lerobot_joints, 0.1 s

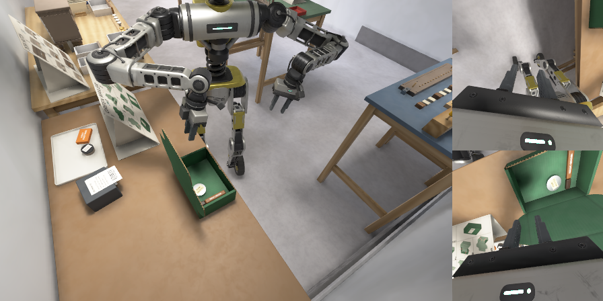R joints 87 39 -91 112 -103 101 -32, 416 -177 223, 10 -26 -96, 96 26 3, 30. L joints 39 67 -46 135 -100 87 43, 307 204 191, 1 -24 -97, -28 -93 23, 41. Torso joints 473. Base. Camera 960 -174 806, -60 15 -79, 20 98 3
{"right_j1.pos": 87.3, "right_j2.pos": 38.6, "right_j3.pos": -91.3, "right_j4.pos": 112.1, "right_j5.pos": -103.0, "right_j6.pos": 100.9, "right_j7.pos": -32.2, "right_grip.pos": 27, "left_j1.pos": 39.0, "left_j2.pos": 66.6, "left_j3.pos": -46.4, "left_j4.pos": 134.6, "left_j5.pos": -99.5, "left_j6.pos": 86.8, "left_j7.pos": 43.4, "left_grip.pos": 37, "t1.pos": 473.3, "forward.pos": 0.0, "left.pos": 0.0, "turn_left.pos": 0.0}

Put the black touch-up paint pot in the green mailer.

{"right_j1.pos": 96.4, "right_j2.pos": 46.8, "right_j3.pos": -94.8, "right_j4.pos": 125.7, "right_j5.pos": -94.0, "right_j6.pos": 102.0, "right_j7.pos": -24.0, "right_grip.pos": 30, "left_j1.pos": 39.1, "left_j2.pos": 66.6, "left_j3.pos": -46.6, "left_j4.pos": 134.6, "left_j5.pos": -99.8, "left_j6.pos": 86.8, "left_j7.pos": 43.4, "left_grip.pos": 37, "t1.pos": 474.4, "forward.pos": 0.0, "left.pos": 0.0, "turn_left.pos": 0.0}
